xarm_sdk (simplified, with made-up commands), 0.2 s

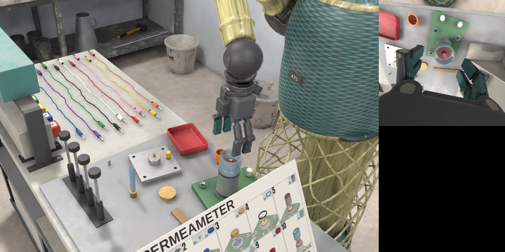R 548 152 228, 1 -1 -100, 7 100 -1, 85. Base. Camera 1047 772 840, -41 -69 -59, -87 49 4
arm.set_servo_cartesian([547.8, 152.1, 228.0, -179.6, 0.5, 176.3])
arm.set_gripper_position(643)
base.move(0.0, 0.0, 0.0)

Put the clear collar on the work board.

arm.set_servo_cartesian([545.8, 158.0, 212.8, -179.9, 0.2, 176.4])
base.move(0.1, 0.0, 0.0)
